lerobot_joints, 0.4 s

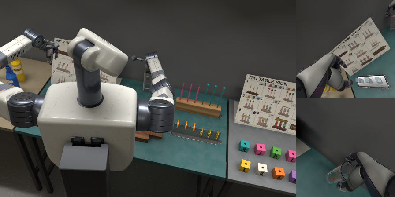R joints 58 9 -37 31 22 -48 23, 785 -221 138, 0 0 -100, 99 -12 0, 68, tips 15 5 125, 24 90 126, 7 87 126, -10 40 66, -22 39 59. L joints 73 56 -73 89 68 -58 20, 650 303 313, 0 0 -100, -97 25 0, 27, tips 15 -18 124, 15 -76 126, 6 -43 75, -10 -40 66, -21 -39 59. Torso joints 871. Base. Camera -574 -132 1281, 70 -5 -71, 0 -100 7
{"right_j1.pos": 58.4, "right_j2.pos": 8.9, "right_j3.pos": -36.8, "right_j4.pos": 30.6, "right_j5.pos": 21.9, "right_j6.pos": -47.8, "right_j7.pos": 23.0, "right_grip.pos": 71, "right_thumb_x.pos": 15.2, "right_thumb_y.pos": 5.1, "right_thumb_z.pos": 124.6, "right_index_x.pos": 23.7, "right_index_y.pos": 90.1, "right_index_z.pos": 125.8, "right_middle_x.pos": 6.6, "right_middle_y.pos": 87.0, "right_middle_z.pos": 125.6, "right_ring_x.pos": -10.3, "right_ring_y.pos": 39.9, "right_ring_z.pos": 66.1, "right_little_x.pos": -21.7, "right_little_y.pos": 39.5, "right_little_z.pos": 59.4, "left_j1.pos": 72.8, "left_j2.pos": 55.5, "left_j3.pos": -72.6, "left_j4.pos": 88.9, "left_j5.pos": 68.1, "left_j6.pos": -57.9, "left_j7.pos": 20.4, "left_grip.pos": 28, "left_thumb_x.pos": 14.8, "left_thumb_y.pos": -17.9, "left_thumb_z.pos": 124.4, "left_index_x.pos": 15.0, "left_index_y.pos": -75.5, "left_index_z.pos": 125.5, "left_middle_x.pos": 6.1, "left_middle_y.pos": -43.5, "left_middle_z.pos": 74.6, "left_ring_x.pos": -9.8, "left_ring_y.pos": -40.3, "left_ring_z.pos": 66.1, "left_little_x.pos": -21.3, "left_little_y.pos": -38.9, "left_little_z.pos": 59.4, "t1.pos": 871.2, "forward.pos": 0.0, "left.pos": 0.0, "turn_left.pos": 0.0}

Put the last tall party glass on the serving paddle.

{"right_j1.pos": 58.4, "right_j2.pos": 8.9, "right_j3.pos": -36.8, "right_j4.pos": 30.6, "right_j5.pos": 21.9, "right_j6.pos": -47.8, "right_j7.pos": 23.0, "right_grip.pos": 60, "right_thumb_x.pos": 15.2, "right_thumb_y.pos": 10.8, "right_thumb_z.pos": 124.6, "right_index_x.pos": 23.6, "right_index_y.pos": 85.3, "right_index_z.pos": 125.8, "right_middle_x.pos": 6.6, "right_middle_y.pos": 79.1, "right_middle_z.pos": 125.6, "right_ring_x.pos": -10.4, "right_ring_y.pos": 39.9, "right_ring_z.pos": 65.9, "right_little_x.pos": -21.5, "right_little_y.pos": 39.1, "right_little_z.pos": 59.4, "left_j1.pos": 72.8, "left_j2.pos": 55.5, "left_j3.pos": -72.6, "left_j4.pos": 88.9, "left_j5.pos": 68.1, "left_j6.pos": -57.9, "left_j7.pos": 20.4, "left_grip.pos": 27, "left_thumb_x.pos": 14.7, "left_thumb_y.pos": -18.1, "left_thumb_z.pos": 124.6, "left_index_x.pos": 14.9, "left_index_y.pos": -75.7, "left_index_z.pos": 125.6, "left_middle_x.pos": 6.0, "left_middle_y.pos": -42.8, "left_middle_z.pos": 74.0, "left_ring_x.pos": -9.9, "left_ring_y.pos": -40.4, "left_ring_z.pos": 65.5, "left_little_x.pos": -20.7, "left_little_y.pos": -39.0, "left_little_z.pos": 59.5, "t1.pos": 871.2, "forward.pos": 0.0, "left.pos": 0.0, "turn_left.pos": 0.0}
